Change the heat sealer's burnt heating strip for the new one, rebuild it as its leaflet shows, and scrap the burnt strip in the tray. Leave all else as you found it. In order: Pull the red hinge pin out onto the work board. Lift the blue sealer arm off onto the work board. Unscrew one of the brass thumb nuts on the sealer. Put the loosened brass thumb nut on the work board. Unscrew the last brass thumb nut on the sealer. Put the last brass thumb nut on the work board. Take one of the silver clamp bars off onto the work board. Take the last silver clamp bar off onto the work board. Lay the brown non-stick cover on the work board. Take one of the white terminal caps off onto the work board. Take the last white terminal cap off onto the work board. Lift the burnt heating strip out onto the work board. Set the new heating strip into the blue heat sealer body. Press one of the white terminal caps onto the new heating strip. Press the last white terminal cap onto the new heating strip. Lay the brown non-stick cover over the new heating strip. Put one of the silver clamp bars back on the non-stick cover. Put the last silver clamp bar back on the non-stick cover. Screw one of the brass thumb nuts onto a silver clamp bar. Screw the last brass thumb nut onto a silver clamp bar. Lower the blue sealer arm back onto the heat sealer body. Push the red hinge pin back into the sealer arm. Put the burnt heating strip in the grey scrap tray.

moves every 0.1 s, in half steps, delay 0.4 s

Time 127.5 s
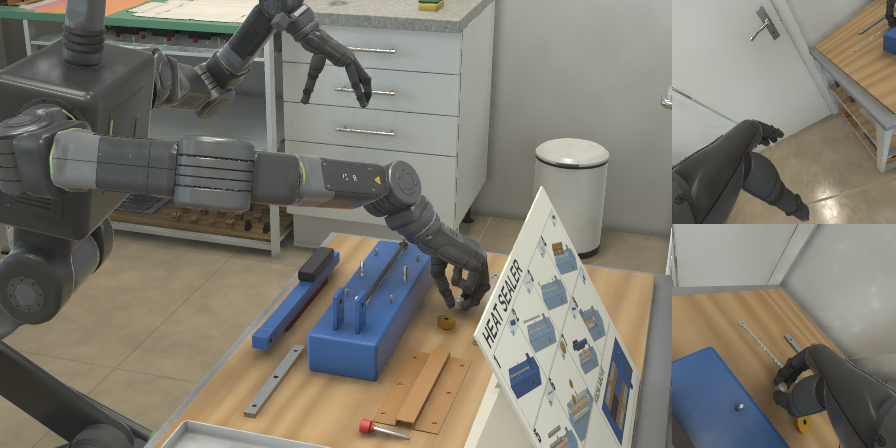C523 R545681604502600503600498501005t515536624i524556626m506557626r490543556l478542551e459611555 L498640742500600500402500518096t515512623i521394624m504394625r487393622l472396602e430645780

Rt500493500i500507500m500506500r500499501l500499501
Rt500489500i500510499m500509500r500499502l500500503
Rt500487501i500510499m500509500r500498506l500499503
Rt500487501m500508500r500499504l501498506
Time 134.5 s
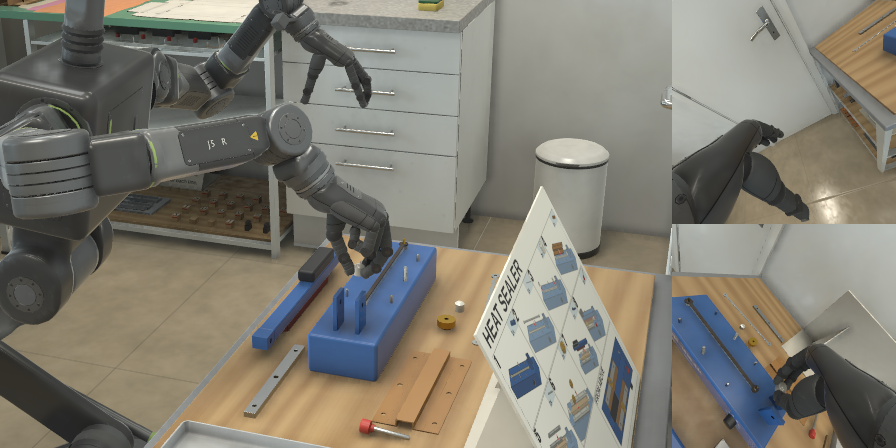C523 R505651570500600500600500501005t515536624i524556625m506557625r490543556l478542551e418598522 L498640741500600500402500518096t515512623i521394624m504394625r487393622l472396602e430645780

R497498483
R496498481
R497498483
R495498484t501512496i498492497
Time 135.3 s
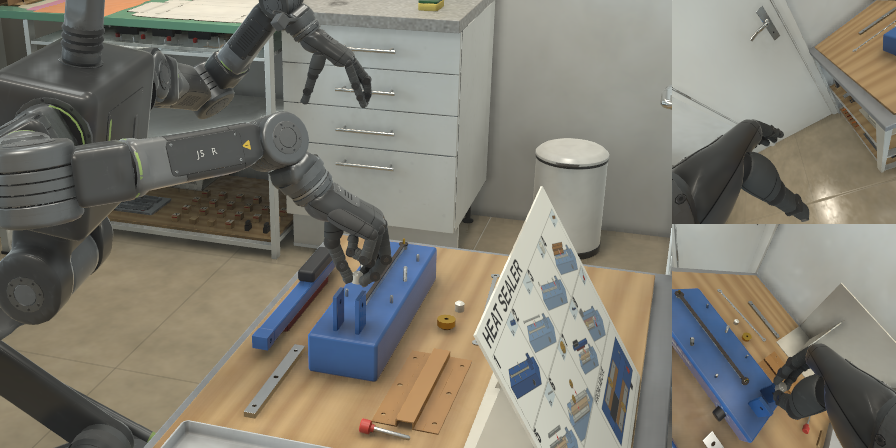C523 R505651564501600501600499501005t515536624i524556625m506557625r490543556l478542551e414600520 L498640741500600500402500518096t515512623i521394624m504394625r487393622l472396602e430645780

R495498484e489498497
R495498484e489498497
R497498483e489498497
R497500483
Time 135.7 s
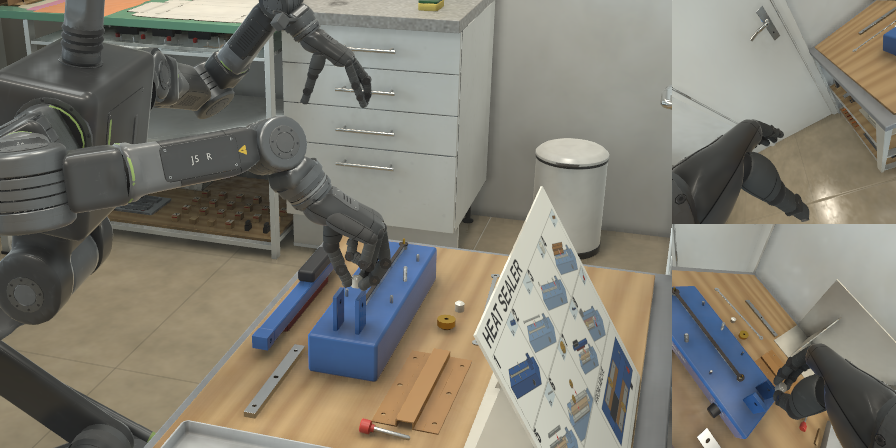C523 R504651561501600502600499501005t515536624i524555625m506557625r490543556l478542551e412601519 L498640741500600500402500518096t515512623i521394624m504394625r487393622l472396602e430645780

R497498483502500499500
R496496481
R494500478
R495510475
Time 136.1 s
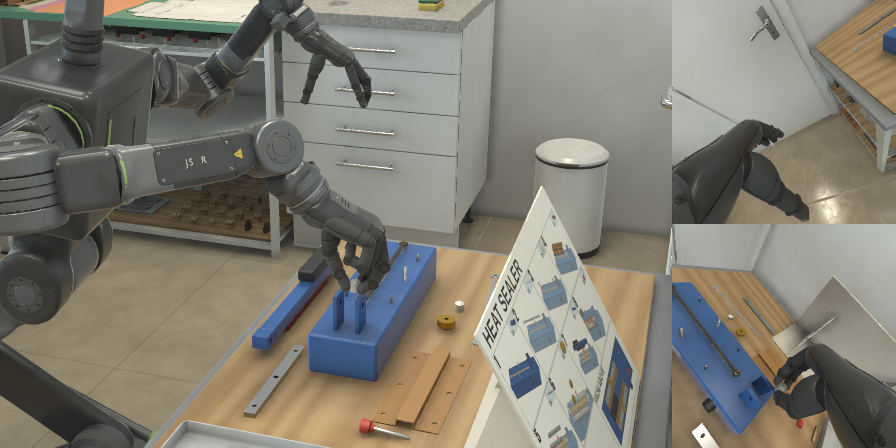C523 R504651558501600501600499501005t515536624i524555625m506557625r490543556l478542551e410601519 L498640741500600500402500518096t515512623i521394624m504394625r487393622l472396602e430645780

R494522474
R495530475
R495534480502500499500
R497538483
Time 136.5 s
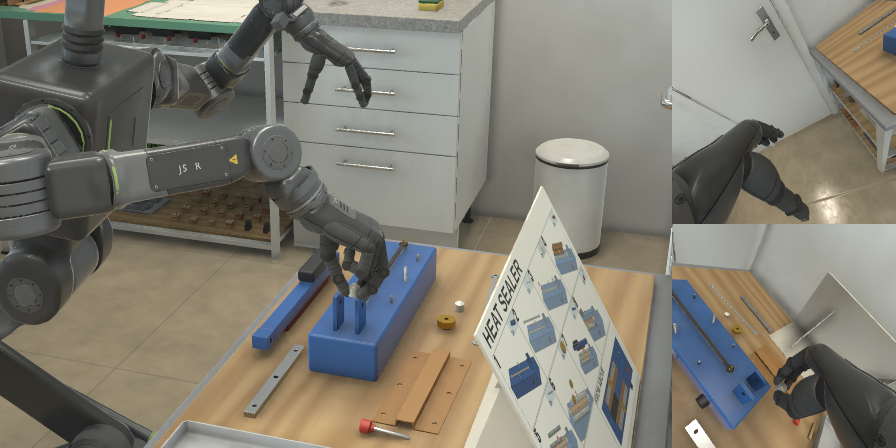C523 R503651554501600502600499501005t515536624i524555625m506557625r490543556l478542551e408602518 L498640741500600500402500518096t515512623i521394624m504394625r487393622l472396602e430645781

R496544481
R495566475
R496588470
R494596471e495522496
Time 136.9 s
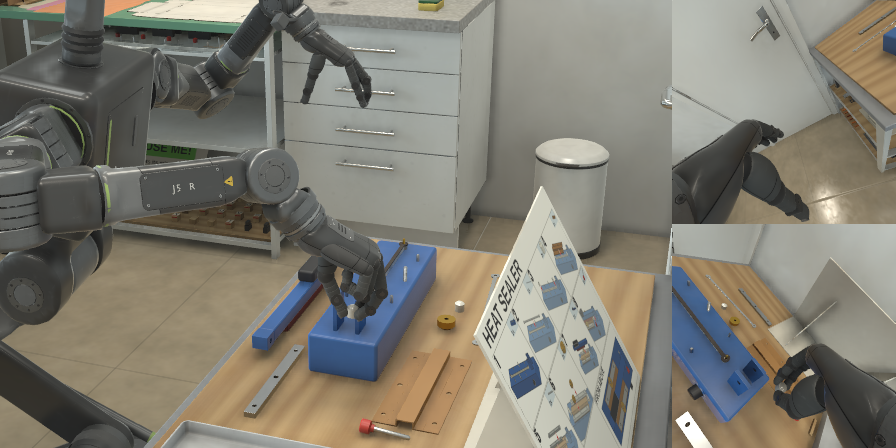C523 R503657550502600503600498501005t515536624i524555625m506557625r490543556l478542551e406605517 L498640741500600500402500518096t515512623i521394624m504394625r487393622l472396602e430645781

R495584475502500499500e502516499
R496558486t501515495i498491496
R497536495t501509497i498494498m500495498
R498518501t500503499i499498499m500498499
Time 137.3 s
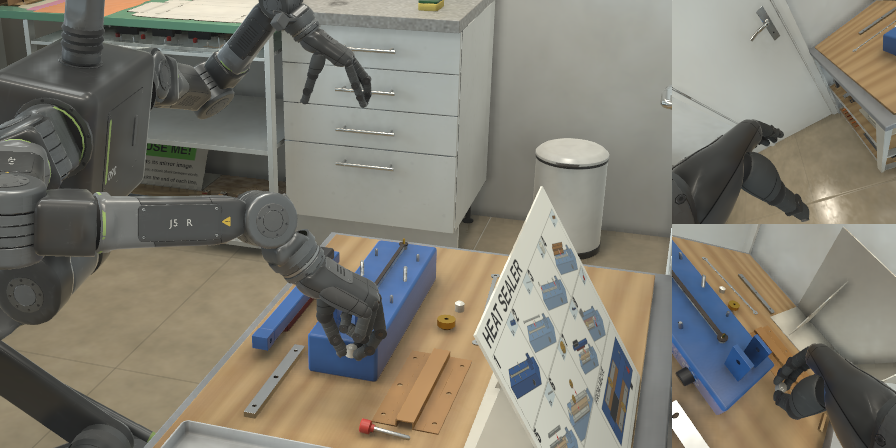C523 R502671545501600503600499501005t515536624i524555625m506557625r490543556l478542551e404609516 L498640741500600500402500518096t515512623i521394624m504394625r487393622l472396602e430645781

R500508500t500499500i500501500m500501500
Rt500499500i501502500m500502500
Rt500499500i500502500m500502500
Rt500498500i500502500m500503500
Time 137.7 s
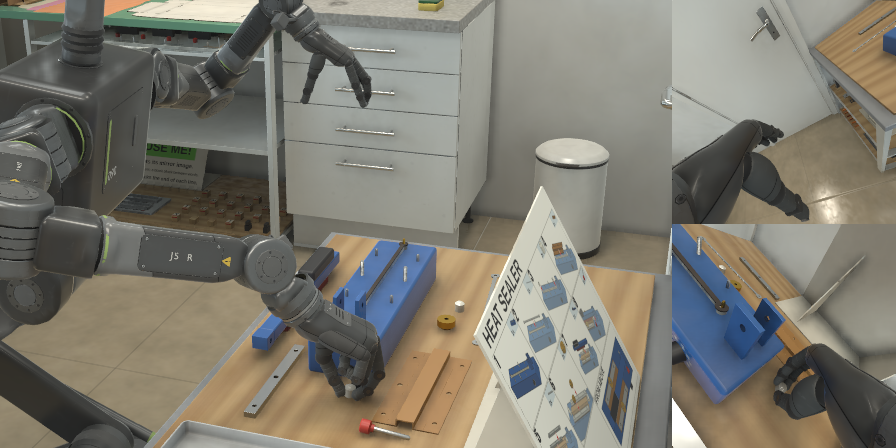C523 R502682543502600504600498501006t515536624i524555625m506557625r490543556l478542551e405612516 L498640741500600500402500518096t515512623i521394624m504394625r487393622l472396602e430645781

Rt500494500i500507500m500507500r500499501l500499501
Rt501491500i500508500m500509500r500499502l500500503
Rt501489501m500509500r500498506l500499504
Rt501489502m501507501r500499504l501497504
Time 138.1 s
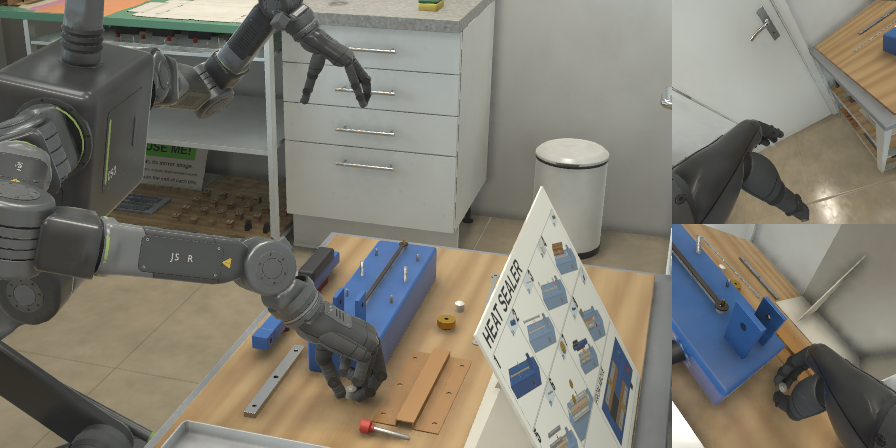C523 R502682543502600504600498501009t514534624i524558625m506559625r490543556l478542551e405612516 L498640741500600500402500518096t515512623i521394624m504394625r487393622l472396602e430645781

R496494500t500490502i500502500r500499507l501498505
R496480500t500494501m500500501r500499506l501499505
R496468500t500504500i500498500m500498500r500499504l500500503
R498460501t501516497i499494499m500494498r500500499l500500499
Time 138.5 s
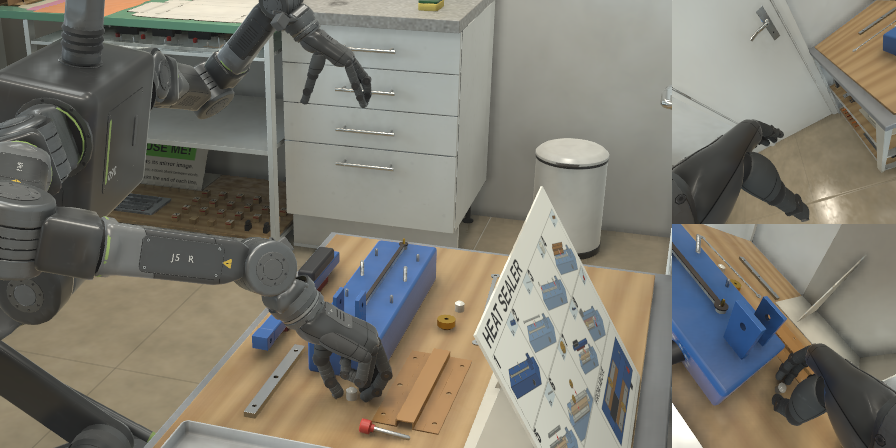C523 R502682543502600504600498501022t515529623i524565625m506568625r490541560l478541554e405612516 L498640741500600500402500518096t515512623i521394624m504394625r487393622l472396602e430645781

R498468501t502522494i499491497m500492496r500500497
R500482500t500498500i500502500m500499500r500500501l500500501
hold
hold
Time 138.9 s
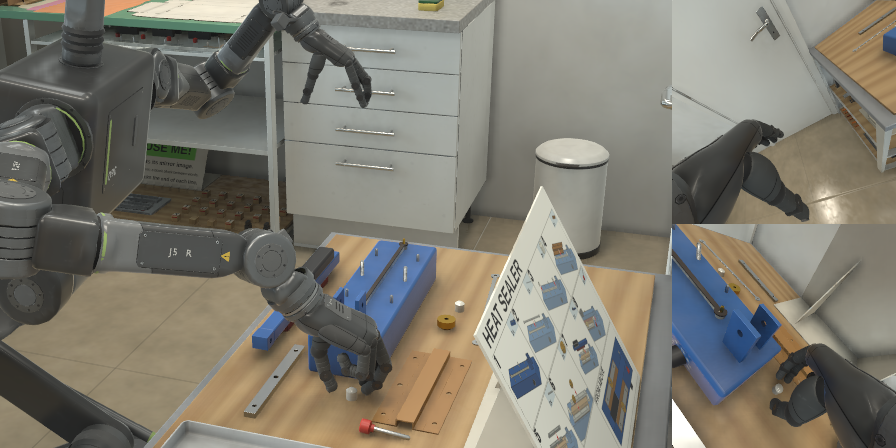C523 R502679543502600504600498501026t515526624i524565625m506568625r490540566l479539559e405612516 L498640741500600500402500518096t515512623i521394624m504394625r487393622l472396602e430645781

Ri500502501
hold
hold
R498498501t500499501i500502501
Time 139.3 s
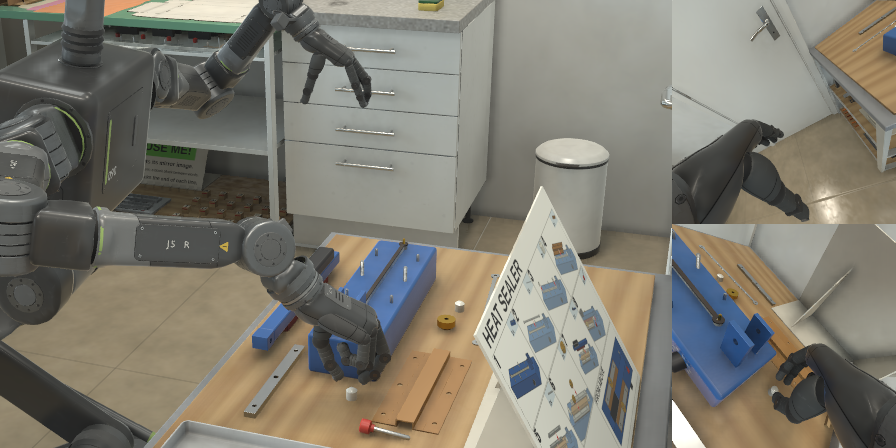C523 R502676543502600504600498501020t516530623i524565625m506566625r490540566l478539560e404611516 L498640741500600500402500518096t515512623i521394624m504394625r487393622l472396602e430645781

Rt499490502i499512502m499493496
Rt500480503i498526502m499482478
Rt500468500i494531499m499480462
Rt501473498i495525497m499488460
Rt500480496i496516496m500495472
Ri498507497m501498491
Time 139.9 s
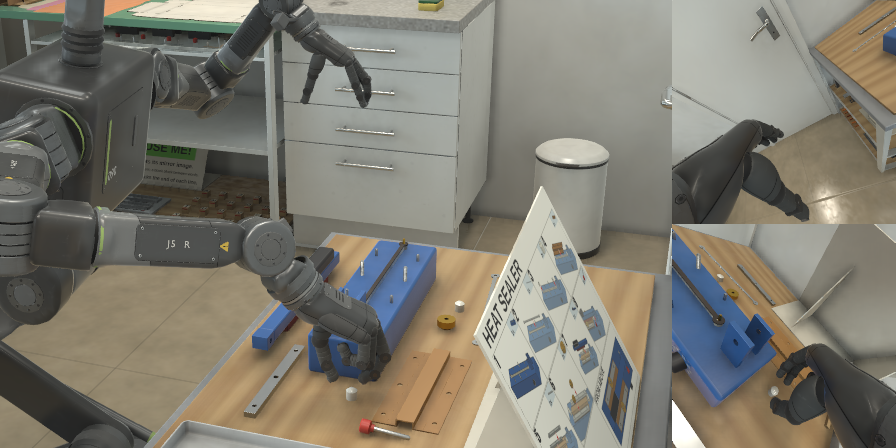C523 R502676543502600504600498501031t515522625i523573627m506562622r490540566l478539560e404611516 L498640741500600500402500518096t515512623i521394624m504394625r487393622l472396602e430645781

Ri497504498m501499495
Ri497502499m501499497
hold
hold
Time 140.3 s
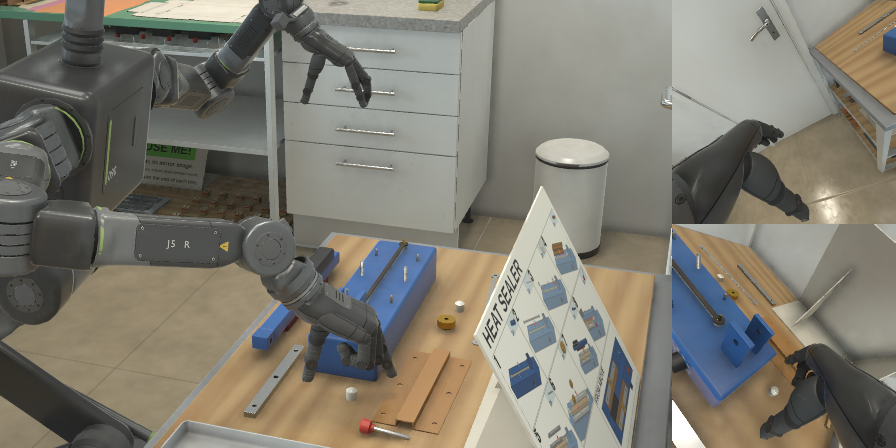C523 R502676543502600504600498501068t515491624i518603625m505545578r490540566l478539560e404611516 L498640741500600500402500518096t515512623i521394624m504394625r487393622l472396602e430645781

hold
hold
Lr500503501
Li501500500m501500500r500525500l501510505
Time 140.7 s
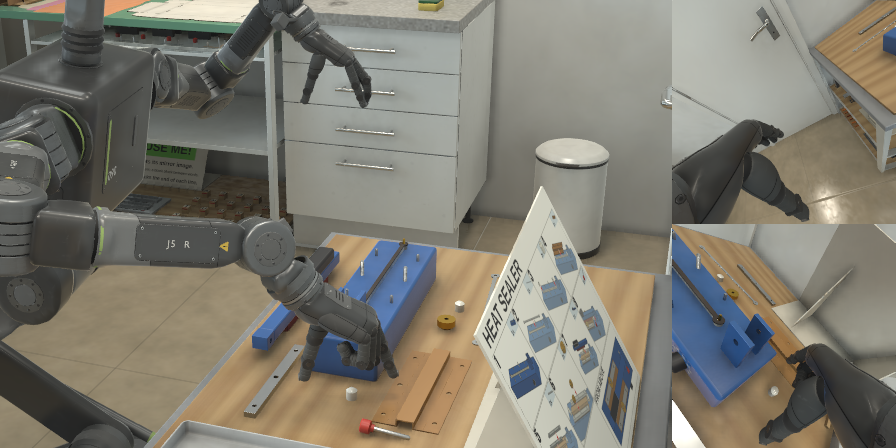C523 R502676543502600504600498501071t515488623i515605624m506543575r490540566l478539560e404611516 L498640741500600500402500518096t515512623i521394624m504394625r487393622l472396602e430645781

Li502500500m502500500r501555484l504540505
Lr502559458l507562484
Li502500500r502539446l506553457
Ll503525456
Lr501502484l500503472
Lr501500496l500499493
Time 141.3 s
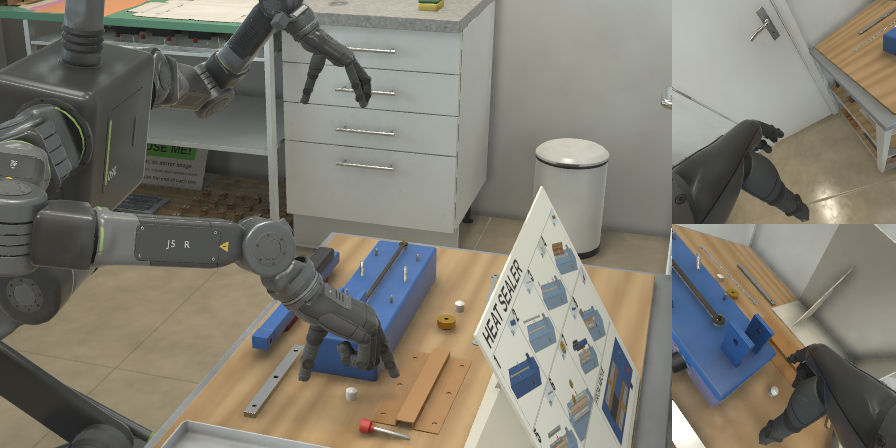C523 R502676543502600504600498501072t515488623i515606624m506543574r490540566l478539560e404611516 L498640741500600500402500518096t515512623i522395624m505394625r488421621l473410608e430645781

Ll501500498
Ll501500498e506508494
Le514518489
Le522526482
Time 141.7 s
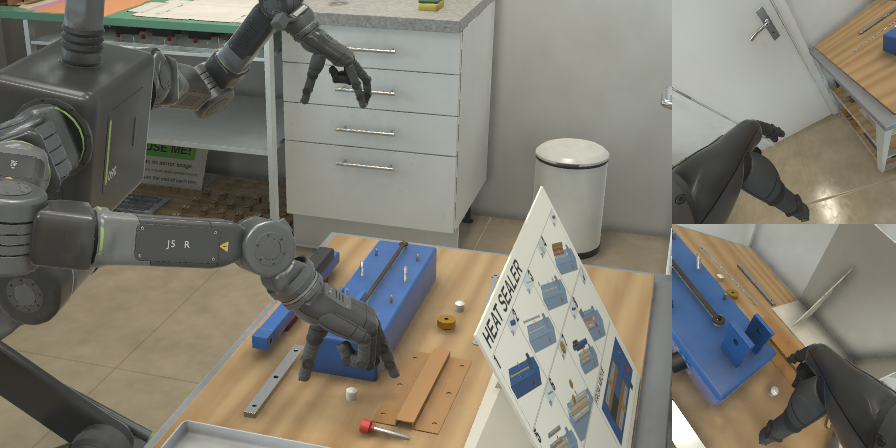C523 R502676543502600504600498501072t515488623i515606624m506543574r490540566l478539560e404611516 L498640741500600500402500518096t515512623i524395624m506394625r490460568l478462564e430645781

R490492503500502500500t500510502i500495502 L500500488t500495501i500509501m500506500
R477478509499506498500t500515501i500489502 L502502468t500489501i500514501m500511500e518500494
R456464519497514499500t500515498i500489501 L504506444500502500500t500489501i500514500m500512500
R436450529497520502500t500511494i500488498 L508508423500504500500t500487500i500511500m500512500
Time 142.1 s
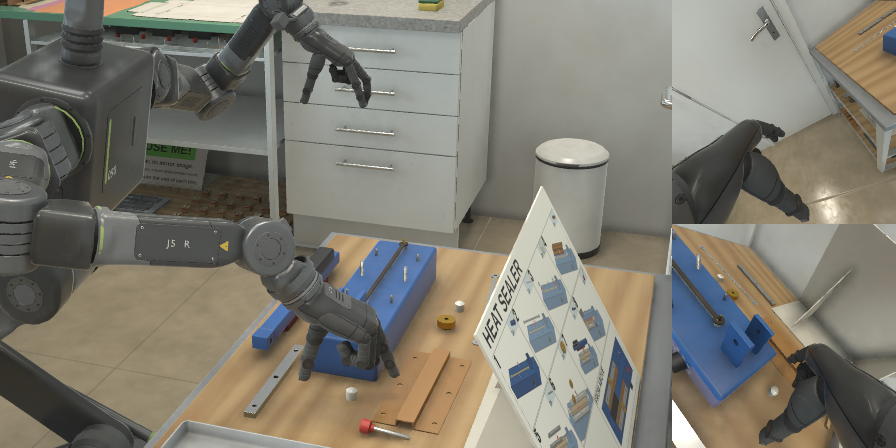C523 R502675543502600504600498501072t515488623i515606624m506543574r490540566l478539560e404611516 L498640741500600500402500518096t515512623i524395624m506394625r491460567l479461560e431646780

R424442536498524504500t500510487i500489491 L509508409t500488500i500512500m500512500
R418438539499526503500t501510485i500487484 L509510402t500487500i500513500m500512500e545456497
R415438541499526503500t501510488i501489485 L511512396499502498500t500487500i500512500m500512500e566478478
R417440540498526504500t501512494i501490491 L514512394497504499500t500489500i500512500m500512500e586506454
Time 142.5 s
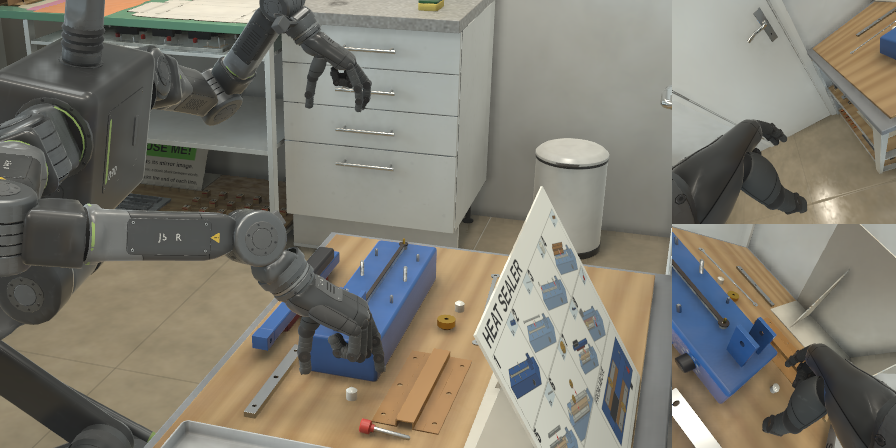C523 R498672544502600503600498497052t515502624i515595626m506543574r490540566l478539560e400611515 L499641736500600500402500518082t515503624i524408625m506404625r491460566l479461560e435647778

R427448534498524504500t501510498i501490497 L514512394497504499500t500490500i500512500m500512500e588506448
R444458526498518504500t501512499i501490499 L512512395500504500500t500491500i500512500m500512500e586498445
R462474518499512503500i501492500 L511512396500504500500t500491500i500505500m501512500e580490443
R480486509i501495500 L511512396499504498500t500490500i500505500m501505500e576490436
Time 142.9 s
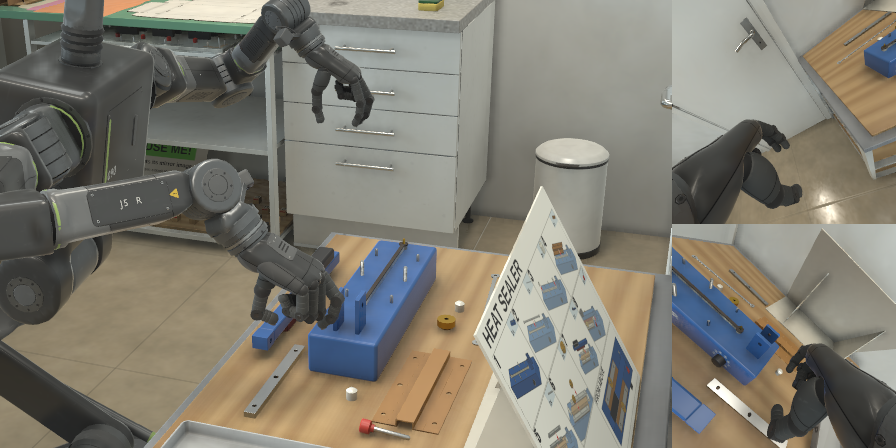C523 R483661551502600502598498480031t516515609i516579611m506543574r490540566l478539560e390612514 L501643718500600501402499520052t515488624i524423625m506418625r491460566l479461560e443639778

Ri501496500 L511512396499504498500t500491500m500505500e571488435
Rt500494500i500498499l501500499 L511512396499504498500t500496499i499505499m500503499r499500499e568480430
Rt500499499i501494498m500500498r500500498l501500498 L511512396t502483494i498511497m499512496r500500497l500500498e564480427
Rt501501500i500499500m500501500r499500500l501500500 L511512396500504500500t500498499i500502499m500502499r499500500l500500499e560488421
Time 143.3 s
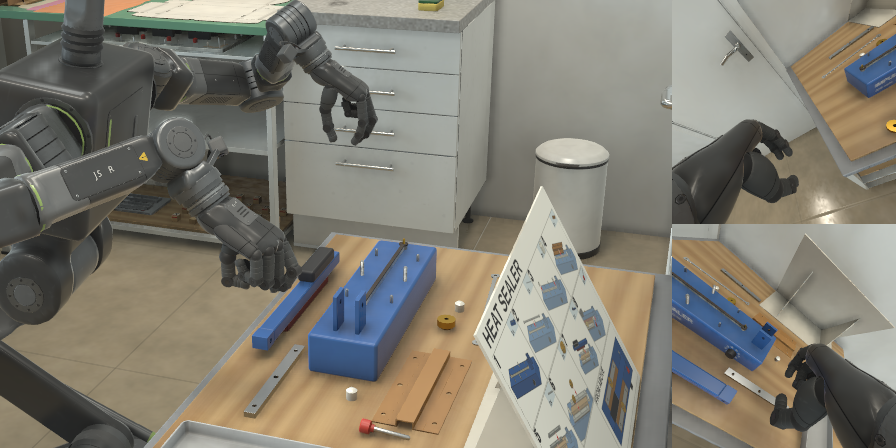C523 R472653557501600500595499468012t517528606i517567608m506543574r490540566l478539560e386612514 L504646697499600500403499523026t515476624i524436626m506433626r491460566l479461560e460639767

Rt500502499i500498499r500500499 L511512396t501487496i499505498m500505498r500499499l500499498e554482419
Rt501507498i501495498m500500498r500500498l500500498 L512512398499504498500t499508503i501494502m500495502r500500501l500500501e548484416
Rt500501500i500500501m500500501r500500501l500500501 L510512399t500501500i500499500m500501500e543492415
Ri499502501r500500501l500500501 L510510399497504499500t499508503i501495502m500496502r500500501
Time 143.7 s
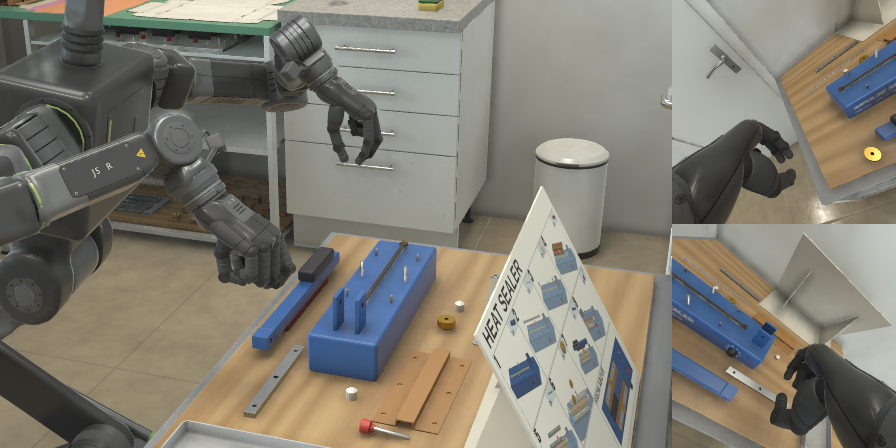C523 R471653557500600500594500467011t517527606i518563607m506543574r490540566l479539559e386612514 L506648677500600501403500525010t516466623i523442625m506440624r490460565l479461559e474636753

Ri499504502 L510510399
Rt500499501 L510512399500504500500
L511512396499504498500
L512512398499504498500
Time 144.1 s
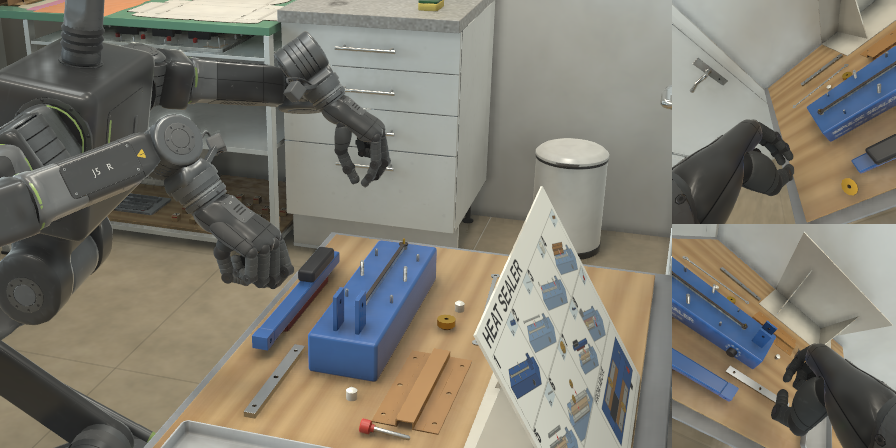C523 R471653557500600500594500467004t518533605i519559606m507544573r490540564l479539558e386612514 L509651657500600501404500527007t516463623i523442625m506441624r490460565l479461559e484633737

R499498503 L511512401
L510512399499504498500e504492409
L511512401e498488410
L510512403497504499500e493490414
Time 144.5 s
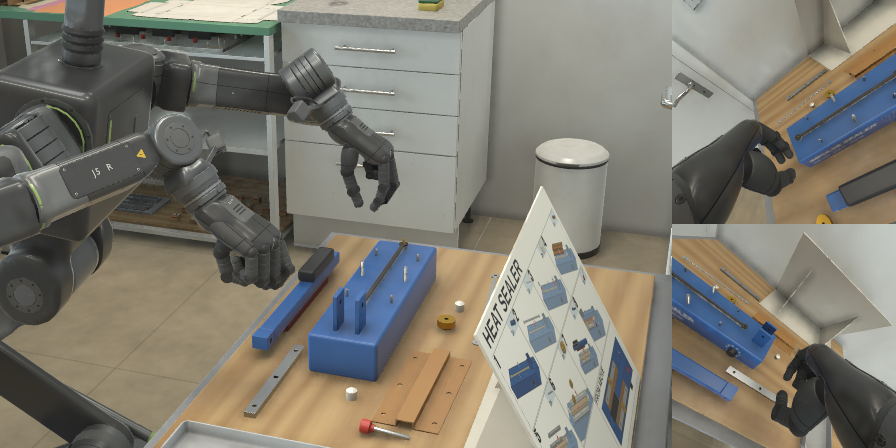C523 R471653557500600500594500467008t518531606i518563608m506544575r490540566l479539560e386612514 L511654637500600501404499530013t515467624i524440626m506439625r490460566l479461560e489634718

L509514416e489496423
L505514434
L506510459499502498500
L503504482
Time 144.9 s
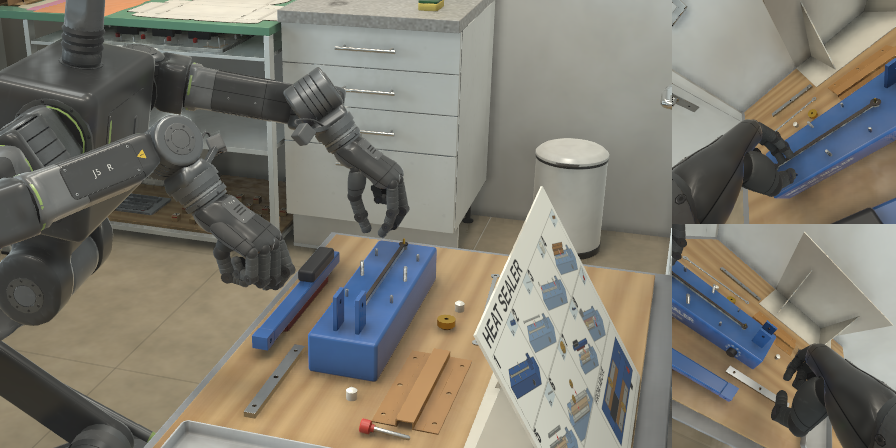C523 R471653557500600500594500467008t518531606i518563608m506544575r490540566l479539560e387612514 L514656617500600501405500532013t515467624i524440626m506439625r490460566l479461560e490633700

hold
hold
hold
hold
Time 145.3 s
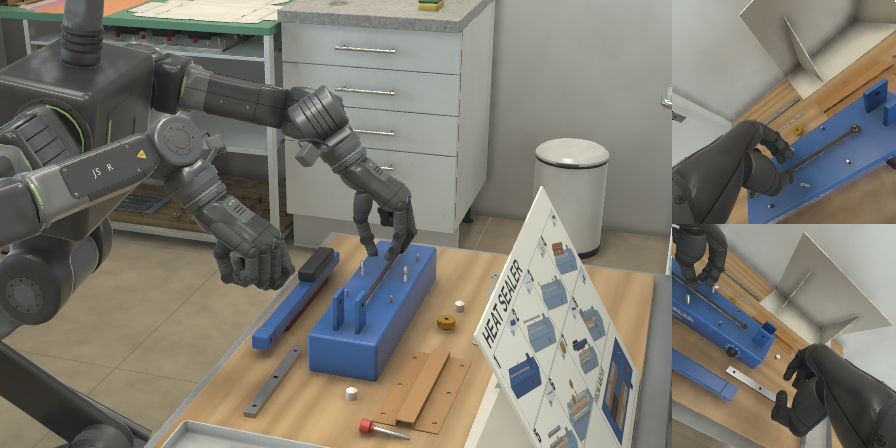C523 R471653557500600500594500467008t518531606i518563608m506544575r490540566l479539560e387612514 L516659603500600500406500533013t515467624i524440626m506439625r490460566l479461560e488632688

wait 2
R498496504 L498496504
R499496505
L498496504
hold
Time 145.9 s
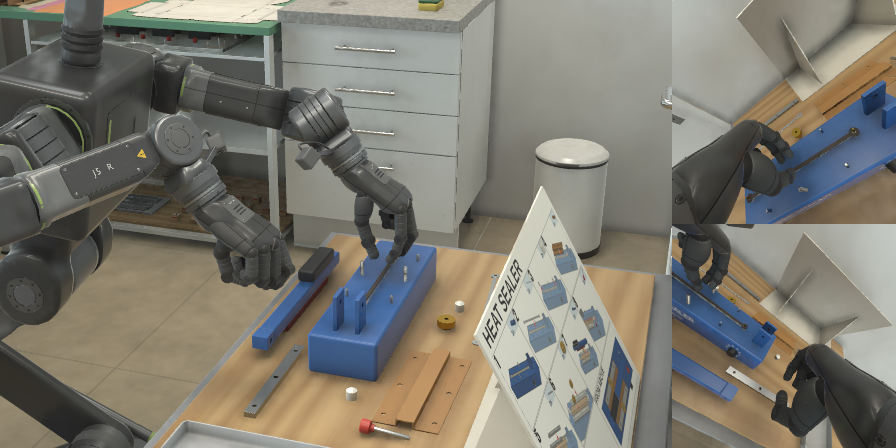C523 R471653557500600500594500467008t518531606i518563608m506544575r490540566l479539560e387612514 L516660602500600500406500533013t515467624i524440626m506439625r490460566l479461560e488632688

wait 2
L498510504
L498522504
L498532504
L499528503
L498522501
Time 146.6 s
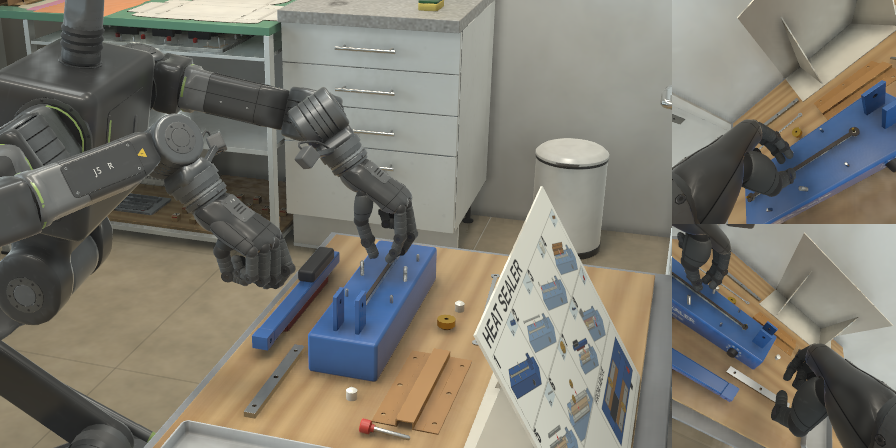C523 R471653557500600500594500467008t518531606i518563608m506544575r490540566l479539560e387612514 L516659602500600500406500533013t515467624i524440626m506439625r490460566l479461560e488632688

L498516501t500497500i500503500m500503500
L498510501t500495500i500506500m500505500
Lt500495500
Lt500495500i500506500m500499500
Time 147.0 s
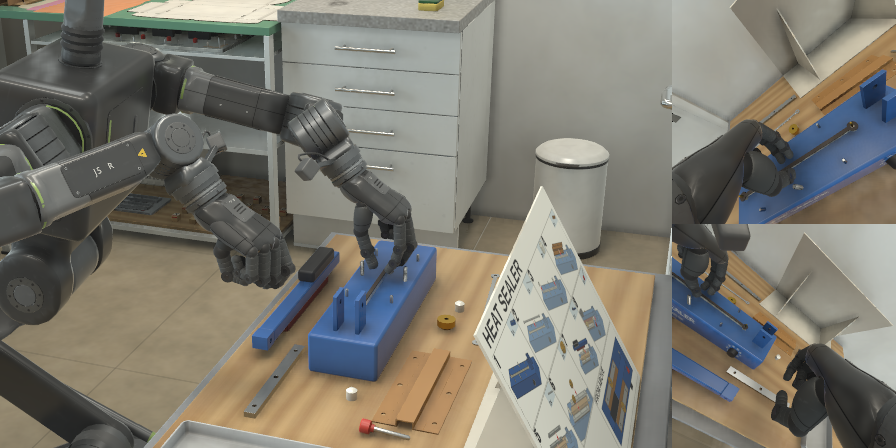C523 R471653557500600500594500467008t518531606i518563608m506544575r490540566l479539560e387612514 L516665603500600500406500533013t515467624i524440626m506439625r490460566l479461560e487635689

Lt500494500i500501500m500499500
Lt500493499i500501499
Lt500497499i499505499m500501500
Lt501494498i499508498m500503499r500500498l500499499
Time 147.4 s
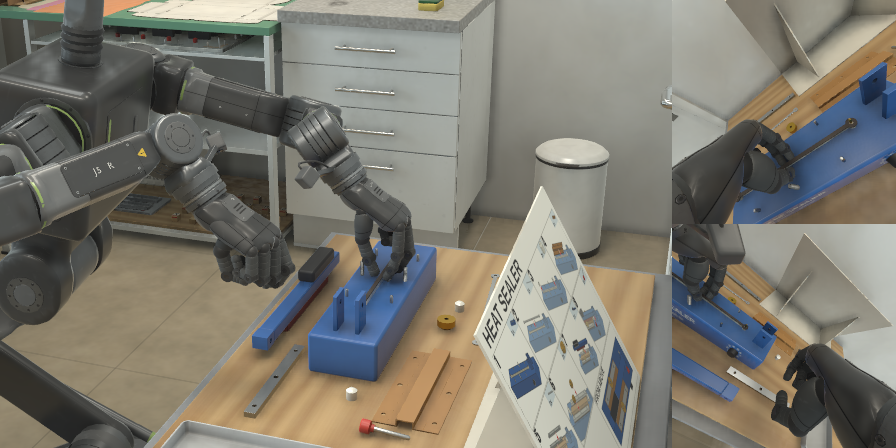C523 R471652557500600500595500467008t518531606i518563608m506544575r490540566l479539560e387612514 L516667603500600500406500533007t515465625i524443626m506443625r490460566l479461560e487636689

Lt501492497i498510497m500505498r500500497l501500497
Lt501491497i498508497
L497502502m500503499r500500497l501499497
Lm500502499r500500497l501499497
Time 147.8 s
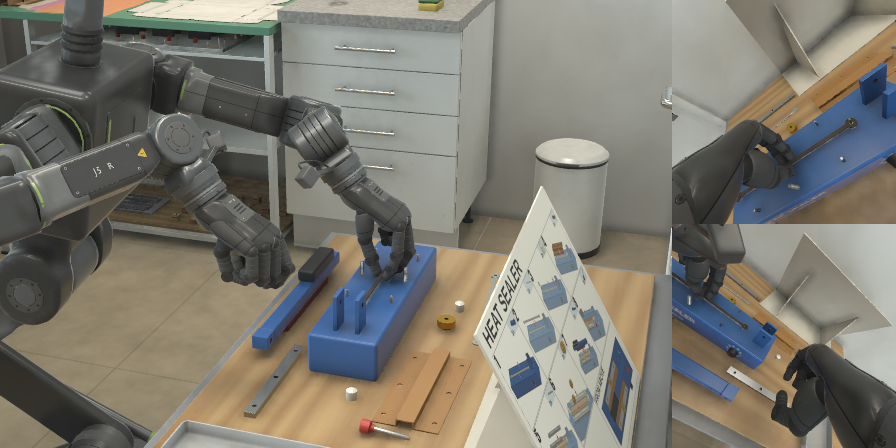C523 R471653557500600500594500467008t518531606i518563608m506544575r490540566l479539560e387612514 L516667603500600500406500533004t515461625i524443626m506442625r490460566l479461560e487636689

L497500502
L498496504r500500497l500500498
L499490503
L499484503r500499497l500500498
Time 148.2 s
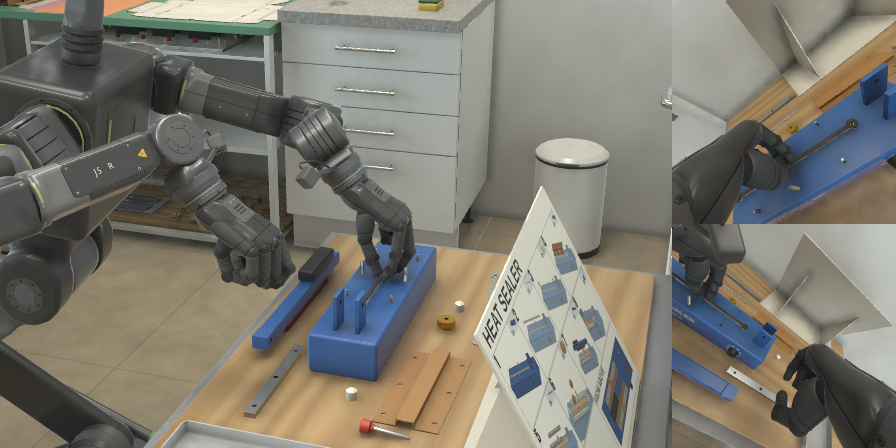C523 R471653557500600500594500467008t518531606i518563608m506544575r490540566l479539560e387612514 L516667602501600500406501533002t515461625i524445626m506444625r490460563l479461557e487636689

L498480501
L497480502t501492497m500502499l500499498
L497476502t501494498i499506498m500501500r499499499l500499499
L499470503l500499500
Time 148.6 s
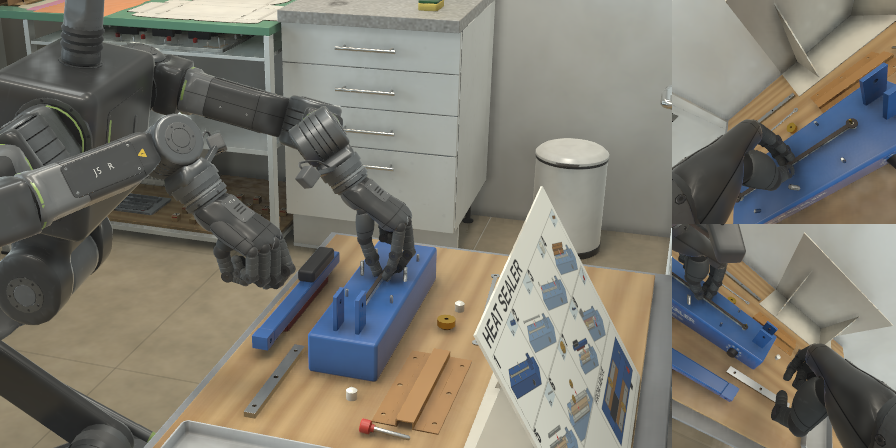C523 R471653557500600500594500467008t518531606i518563608m506544575r490540566l479539560e387612514 L516667603500600500406500533002t515461625i524445626m506444625r490460559l479460554e487636689

L498472501r500499501
Li499504499m499503499l500500501
hold
L499498503
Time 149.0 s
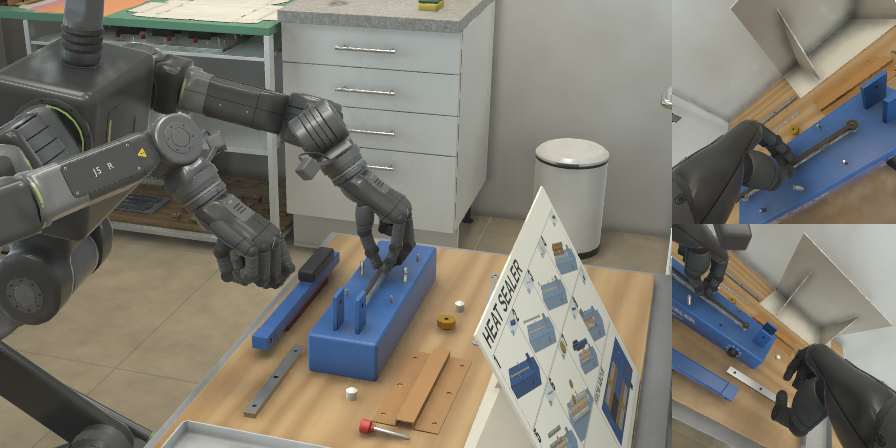C523 R471653557500600500594500467008t518531606i518563608m506544575r490540566l479539560e387612514 L516663603500600500406500533002t515462625i524445626m507444625r490459557l479459552e487635688

hold
hold
L494496525497514495500e508502537
L490494546495528491500
